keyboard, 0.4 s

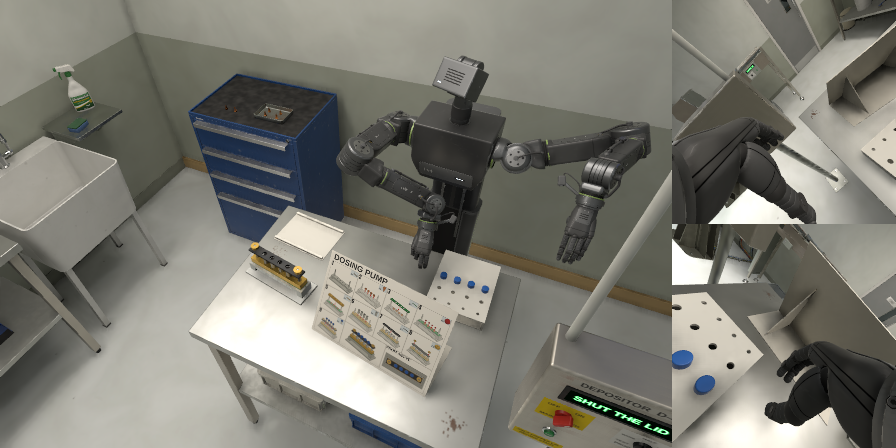R 236 1155 926, -1 100 1, -32 1 -95, 34, tips 12 16 105, 20 63 105, 6 63 105, -8 34 56, -18 33 50. L 557 895 753, 0 100 0, 50 0 87, 81, tips 13 10 103, 18 -89 104, 3 -90 105, -11 -90 102, -24 -88 86. Base. Camera 2197, -4 72 69, 100 5 0

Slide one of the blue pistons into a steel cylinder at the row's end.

R> d47 f39 s5 q7
